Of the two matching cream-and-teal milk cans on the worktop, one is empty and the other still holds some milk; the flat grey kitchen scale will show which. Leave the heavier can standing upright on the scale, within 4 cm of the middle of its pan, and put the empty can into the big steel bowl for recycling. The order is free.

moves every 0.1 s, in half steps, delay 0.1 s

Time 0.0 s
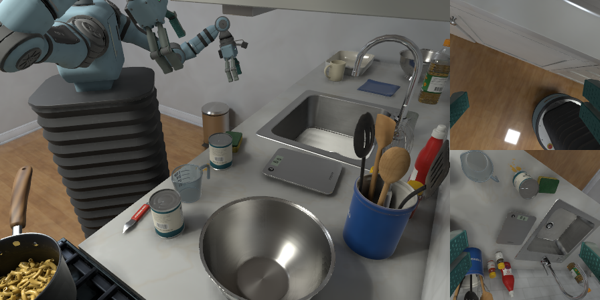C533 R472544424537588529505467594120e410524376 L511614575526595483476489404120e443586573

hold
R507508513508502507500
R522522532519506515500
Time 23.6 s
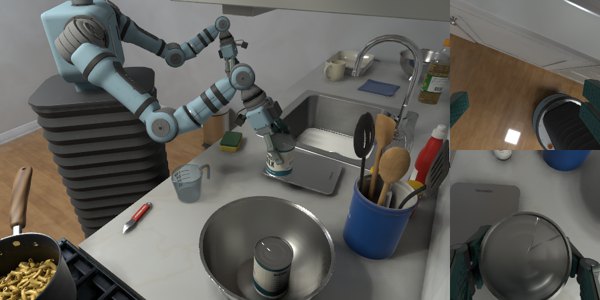C533 R539611423549585482461503408074e459591428 L511614575526595483476489403120e443587573

R578494554496466498500
R563494547496470498500
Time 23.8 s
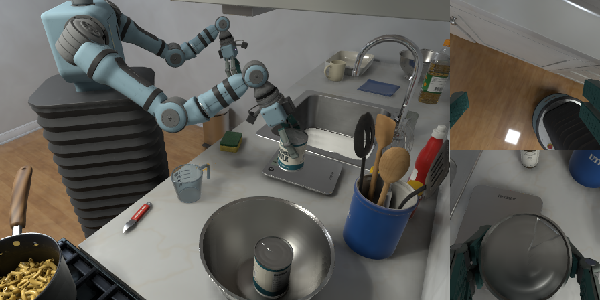C533 R549610429551585489474503403074e464586433 L511614575526595483476489403120e443587573

R549494540498474498500
R534494531498480498500
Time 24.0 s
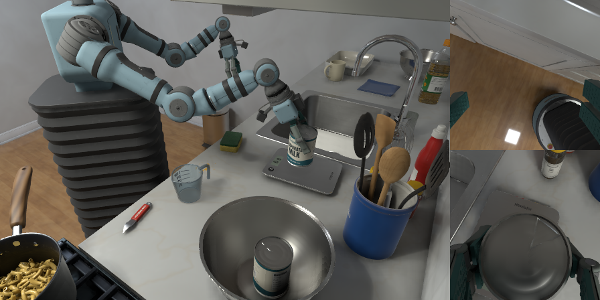C533 R556610434552585493485501401074e469580437 L511614575526595483476489403120e443587573

R519496517
R505498508500496498500
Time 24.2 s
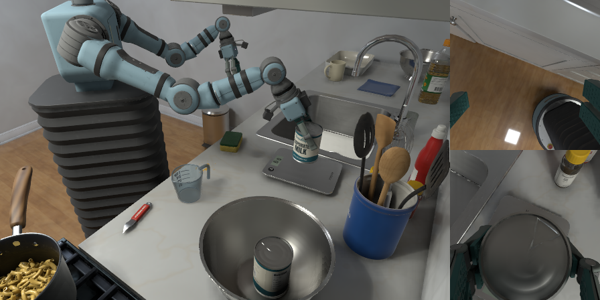C533 R560610437552585496492500400074e471576439 L511614575526595483476489404120e443587573

hold
hold
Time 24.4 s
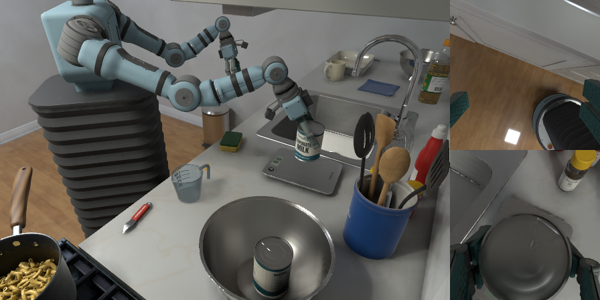C533 R561610438553585497494500400074e472575440 L511614575526595483476489404120e443586573

R506518500
R512538501
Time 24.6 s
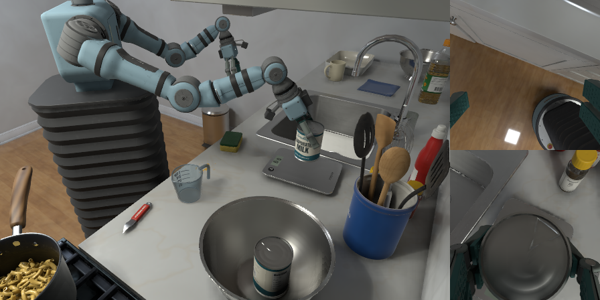C533 R560610438553585497494501400074e471576440 L511614575526595483476489404120e443586573

R514546501
R512544501498500500500
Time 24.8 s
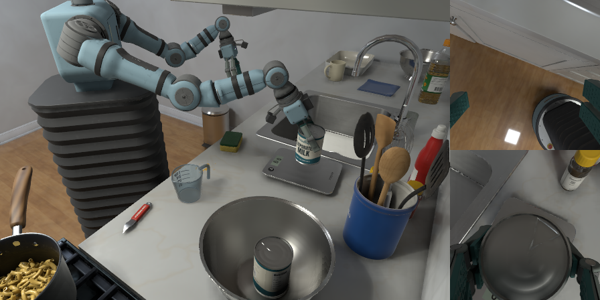C533 R562614438553585497494501400074e472575440 L511614575526595483476489404120e443586573

R508536501
R504524500
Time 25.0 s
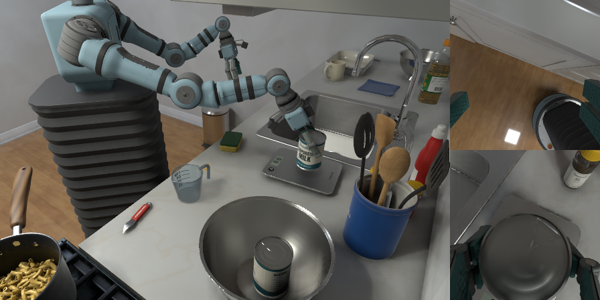C533 R563619438553585497494500400074e473573441 L511614575526595483476489404120e443586573

R500516500
R498510500
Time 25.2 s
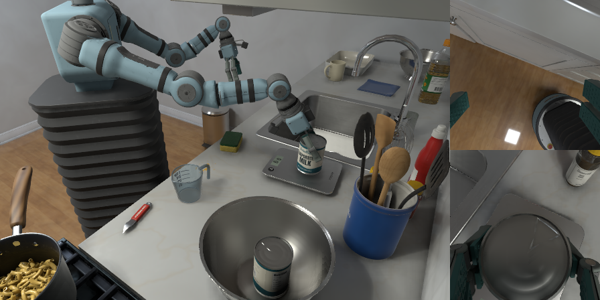C533 R564622438553585497494500400074e473573442 L511614575526595483476489404120e443586573

R498506500
hold
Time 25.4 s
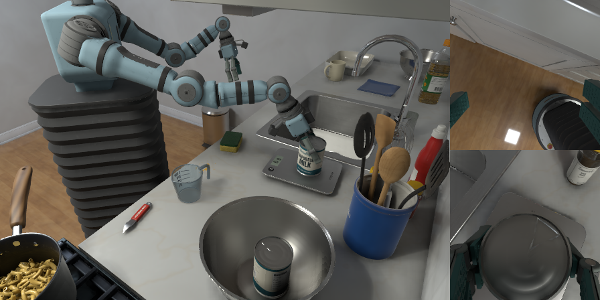C533 R564623438553585497494500400074e473573442 L511614575526595483476489404120e443586573

hold
hold
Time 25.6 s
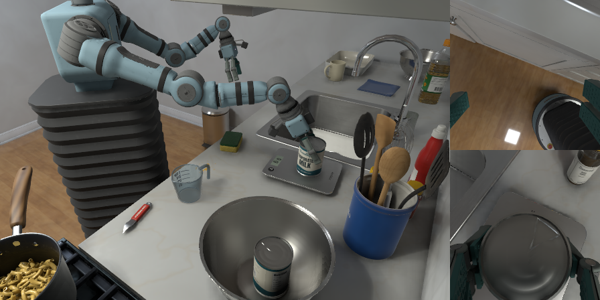C533 R564624438553585497494500400074e473573442 L511614575526595483476489404120e443586573

R500498502500500500536
hold
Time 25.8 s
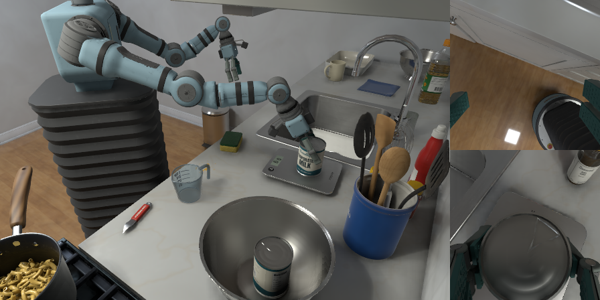C533 R564624438553585497494500400074e473573442 L511614575526595483476489404120e443586573

hold
hold
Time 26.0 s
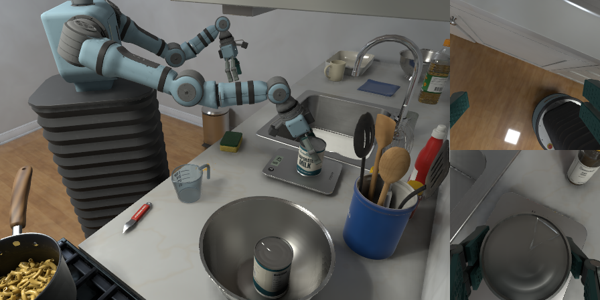C533 R564623438553585497494500400088e473572442 L511614575526595483476489404120e443586573

hold
hold
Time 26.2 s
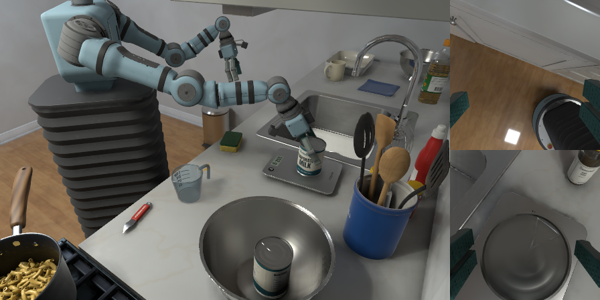C533 R564623438553585497494500400110e473572442 L511614575526595483476489404120e443586573

R494492500
R484476499
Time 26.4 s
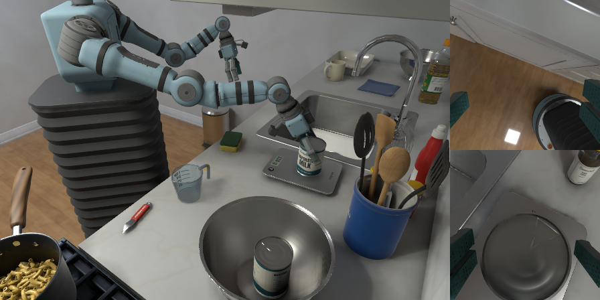C533 R564623438553585497494500400110e473572442 L511614575526595483476489404120e443586573

R472460500
R464450501
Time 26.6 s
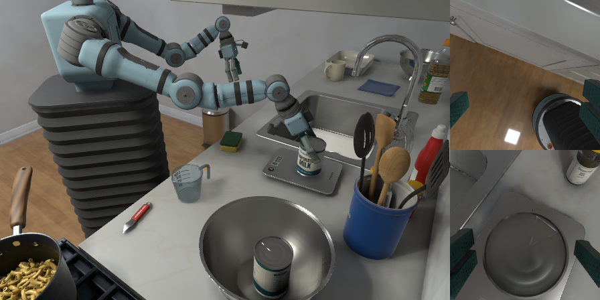C533 R562621438553585497494500400110e472576441 L511614575526595483476489404120e443586573

R458440503
R454430503
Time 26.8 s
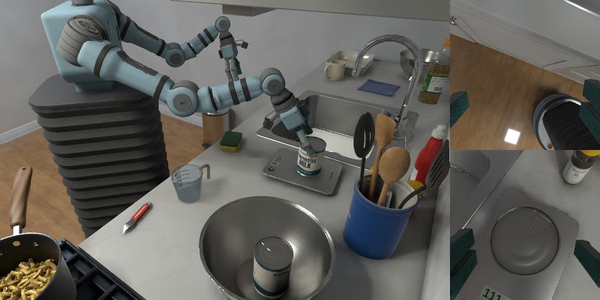C533 R559616438553584497494500400110e469580440 L511614575526595483476489404120e443586573

R458430503
R462434503
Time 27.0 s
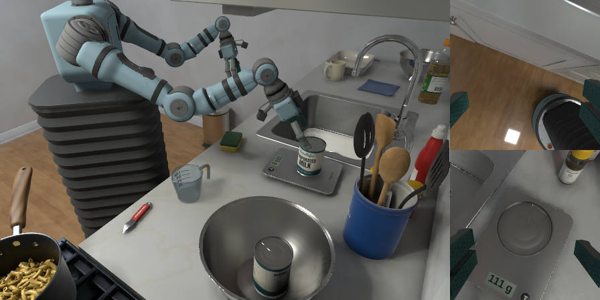C533 R554608438554584497494500400110e467583438 L511614575526595483476489404120e443586573

R470446502
R478456500
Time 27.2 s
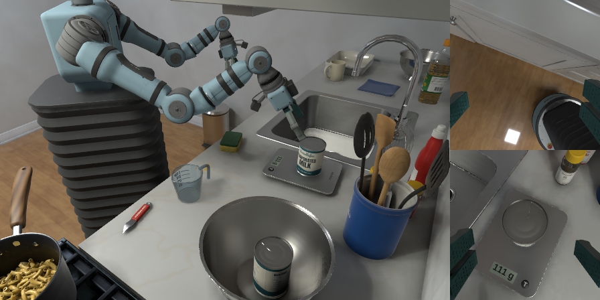C533 R550601439554584497494500400110e467583437 L511614575526595483476489404120e443586573

R486470501
hold
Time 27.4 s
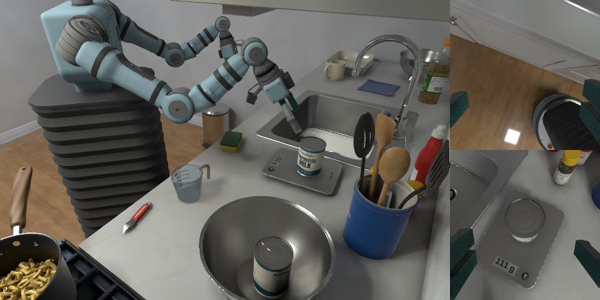C533 R547596439554584497494500400110e467583437 L511614575526595483476489404120e443586573

hold
hold
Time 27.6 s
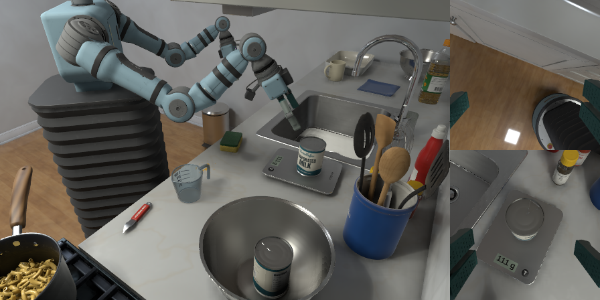C533 R546595439553585497494500400110e468582437 L511614575526595483476489404120e443586573

hold
R498498500
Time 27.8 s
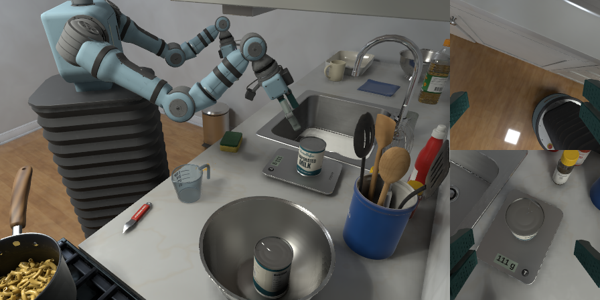C533 R546595439553585497494500400110e468582437 L511614575526595483476489404120e443586573

hold
hold
R500500500
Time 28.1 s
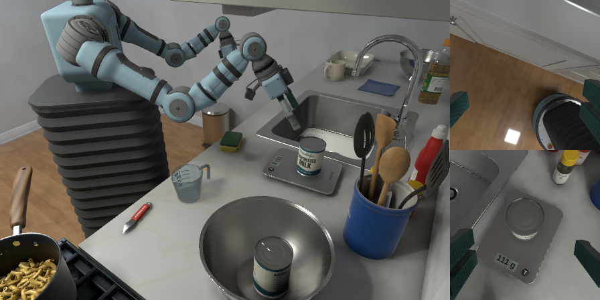C533 R546595439553585497494500400110e468582437 L511614575526595483476489404120e443586573

hold
hold
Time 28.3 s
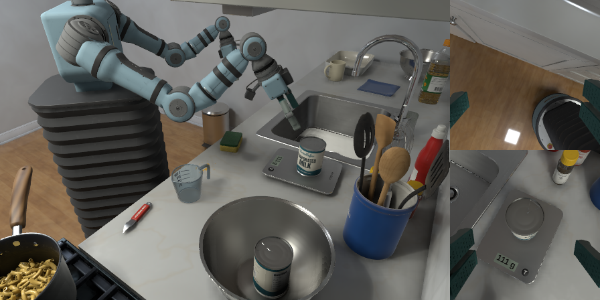C533 R546595439553585497494500400110e468582437 L511614575526595483476489404120e443586573

hold
hold
